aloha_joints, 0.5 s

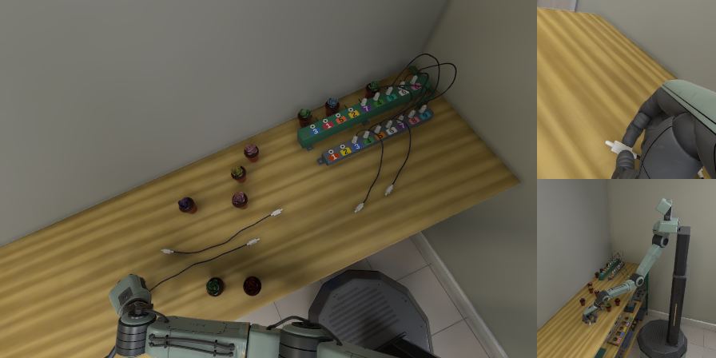R joints -57 39 57 -18 -61 45, 519 627 39, -4 17 -99, 94 34 2, 0, tips 22 41 129, 25 66 132, 8 52 85, -13 49 76. Torso joints 691. Base. Camera 347 191 840, 38 -8 -92, -45 -88 -11
[-1.002, 0.680, 0.992, -0.316, -1.059, 0.784, 0.00, 0.022, 0.041, 0.129, 0.025, 0.066, 0.132, 0.008, 0.052, 0.085, -0.013, 0.049, 0.076, 0.691, 0.000, 0.000, 0.000]

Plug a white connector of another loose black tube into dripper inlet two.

[-1.096, 0.764, 1.032, -0.610, -1.341, 0.843, 0.00, 0.024, 0.052, 0.124, 0.026, 0.055, 0.126, 0.008, 0.052, 0.083, -0.013, 0.049, 0.074, 0.691, 0.000, 0.000, 0.000]
